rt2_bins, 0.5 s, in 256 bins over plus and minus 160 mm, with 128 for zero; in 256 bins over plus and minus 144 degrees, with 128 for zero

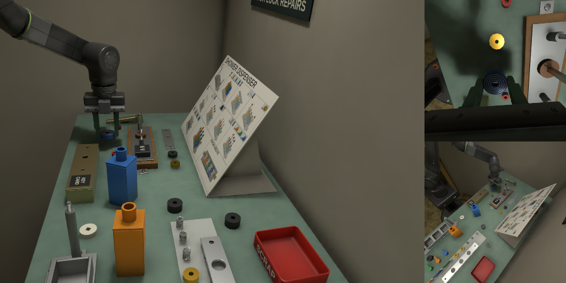R 495 334 51, 0 -1 -100, 100 -1 0, 42. Camera 551 -613 498, 25 86 -45, 97 -24 8

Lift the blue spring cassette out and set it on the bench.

0 127 127 103 128 128 128 179
